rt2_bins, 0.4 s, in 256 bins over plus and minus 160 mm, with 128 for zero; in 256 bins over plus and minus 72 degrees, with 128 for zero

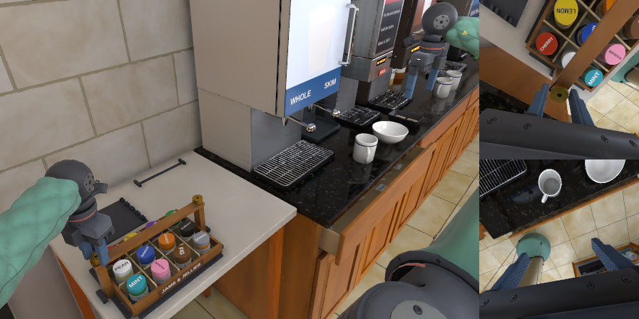R 508 -538 329, 0 0 -100, 0 -100 0, 110. L 632 473 131, 0 0 -100, -85 -53 0, 36. Base. Camera 6 503 717, 70 -48 -53, -58 -82 -2

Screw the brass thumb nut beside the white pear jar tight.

0 128 128 128 128 128 128 0 127 128 128 128 127 77 255 128 128 128
